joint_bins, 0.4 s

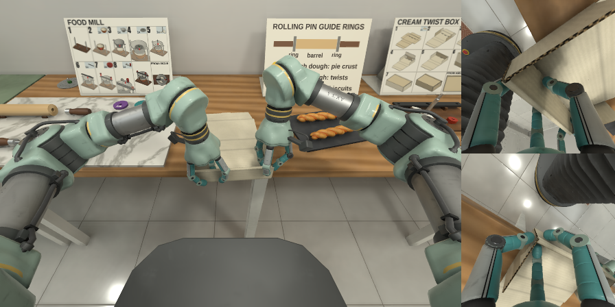R joints 81 27 -72 97 -135 137 103, 469 -108 39, -23 3 -97, -12 99 6, 19, tips 0 -16 142, 18 8 144, -16 7 147. L joints 77 26 -71 112 -137 120 44, 457 50 23, 1 -17 -99, 100 3 1, 36, tips 0 17 149, 25 -19 149, -24 -17 149. Torso joints 247. Base. Head 0 46. Camera 125 0 464, 68 0 -73, 0 -100 0

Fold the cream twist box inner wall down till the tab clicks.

128 128 128 128 128 128 128 66 128 118 130 136 133 129 118 134 128 128 128 128 128 128 128 128 35 128 128 128 128 128 128 128 128 128 128 128 128 128 128 128
